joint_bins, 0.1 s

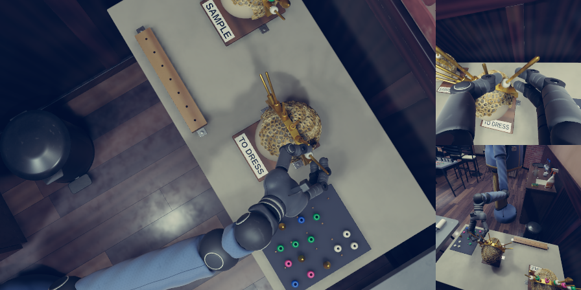R joints 26 11 62 99 -11 -69 92, 658 -962 250, 59 -56 -58, -78 -58 -24, 24, tips 0 -24 177, 15 22 178, -15 22 178. Torso joints 786. Base. Camera 575 -757 1520, 9 1 -100, -2 -100 -1

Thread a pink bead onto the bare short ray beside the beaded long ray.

128 126 130 131 126 127 128 39 128 128 128 128 128 128 128 128 128 128 128 128 128
